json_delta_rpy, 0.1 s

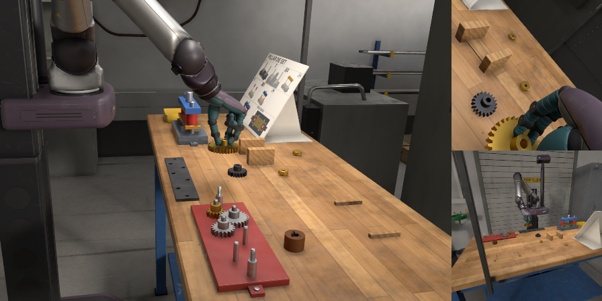R 425 -213 130, 0 1 -100, 94 35 1, 13, tips 15 30 124, 25 58 125, 5 57 125, -11 43 56, -22 42 51. Base. Camera 181 -1253 447, 22 92 -31, 97 -22 4

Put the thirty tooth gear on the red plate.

{"arm": {"position": {"x": -2.2, "y": -27.1, "z": -0.3}, "rotation": {"roll": -0.2, "pitch": 0.1, "yaw": -1.1}, "grip": 0.00}}
